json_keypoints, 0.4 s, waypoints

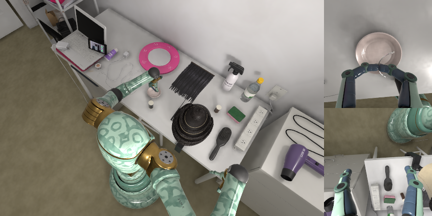R 173 -391 242, 0 0 -100, 0 100 0, 83, tips 0 -50 96, 0 49 97. L 433 180 42, 0 0 -100, -20 -98 1, 0, tips 0 5 83, 0 -4 84. Camera -62 -223 1058, 37 25 -89, 62 -79 4
{"right": {"points": [173.0, -391.6, 361.5, 172.9, -443.1, 241.5, 173.0, -339.9, 241.6], "thumb": [0.0, -49.5, 96.4], "index": [0.0, 49.0, 96.9]}, "left": {"points": [433.4, 180.8, 162.2, 430.8, 170.5, 42.3, 434.8, 190.1, 42.2], "thumb": [0.0, 5.2, 83.4], "index": [0.0, -3.7, 83.8]}}

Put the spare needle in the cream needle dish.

{"right": {"points": [172.9, -391.4, 361.6, 172.9, -443.0, 241.6, 173.0, -339.8, 241.6]}, "left": {"points": [434.0, 183.2, 133.1, 431.3, 172.9, 13.1, 435.4, 192.4, 13.0], "thumb": [0.0, 2.6, 81.9], "index": [0.0, 0.7, 81.2]}}
